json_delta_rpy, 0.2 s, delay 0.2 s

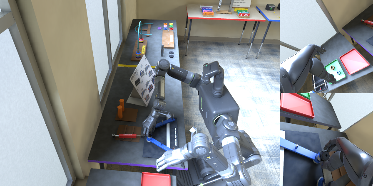R 480 11 92, -1 -1 -100, 77 64 -1, 42, tips 15 18 125, 24 75 125, 6 76 125, -10 40 64, -22 39 59. L 451 460 372, 0 0 -100, -98 21 0, 96, tips 15 12 123, 21 -106 124, 4 -106 125, -13 -107 122, -28 -104 102. Base. Camera 664 1043 1313, -8 -77 -63, -99 10 0

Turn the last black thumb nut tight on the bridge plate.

{"right": {"position": {"x": 0.7, "y": 0.4, "z": 0.6}, "rotation": {"roll": -0.1, "pitch": -0.2, "yaw": 11.8}}}
